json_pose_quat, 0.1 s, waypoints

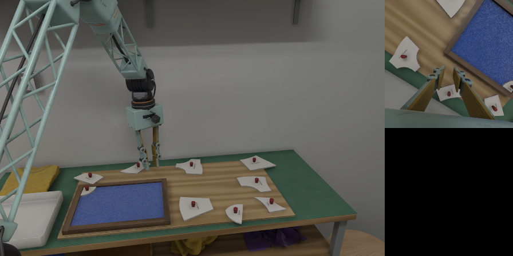R 689 -335 80, -5 -5 -100, -43 90 -2, 30. Base. Camera -423 -347 691, 91 -13 -39, -15 -99 -1
{"arm": {"position": [0.689, -0.335, 0.080], "rotation": [0.030, 0.221, -0.975, 0.019], "gripper": 0.030}, "base": [0.000, 0.000, 0.000]}

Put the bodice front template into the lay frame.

{"arm": {"position": [0.717, -0.427, 0.079], "rotation": [0.029, 0.219, -0.975, 0.035], "gripper": 0.029}}
